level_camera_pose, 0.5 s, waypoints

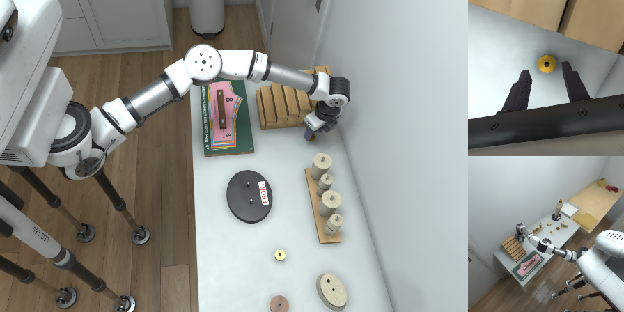R 261 968 682, -7 99 11, 82 0 58, 44. Base. Camera 1010, 1 85 52, 100 -1 0
R565742420493599511582500558044 B500500500

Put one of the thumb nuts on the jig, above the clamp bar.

R565748422491599514581500558004
